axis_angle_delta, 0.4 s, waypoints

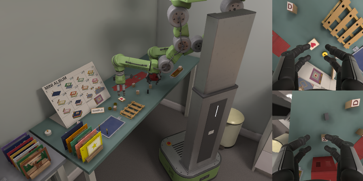R 296 225 70, 0 -2 -100, 63 77 -1, 39, tips 18 -28 147, 18 27 147, -18 27 146, -18 -27 147. L 241 516 91, 0 -1 -100, -95 32 -1, 39, tips 18 28 147, 18 -28 146, -18 -28 147, -18 27 146. Base. Camera -915 881 925, 76 -32 -56, -40 -92 -2

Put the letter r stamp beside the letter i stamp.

right position: 0.2 3.4 -0.1; rotation: 0.87 0.11 0.48 1.0; gripper: 3.9; thumb: 0.0 0.0 0.0; index: 0.0 0.0 0.0; middle: 0.0 0.0 0.1; ring: 0.0 0.0 0.1
left position: -2.2 2.5 -0.1; rotation: 0.54 0.57 0.62 0.8; gripper: 3.9; thumb: 0.0 0.0 0.0; index: 0.0 0.1 0.0; middle: 0.0 0.0 0.0; ring: 0.0 0.0 0.0
base: 0.0 0.0 0.0
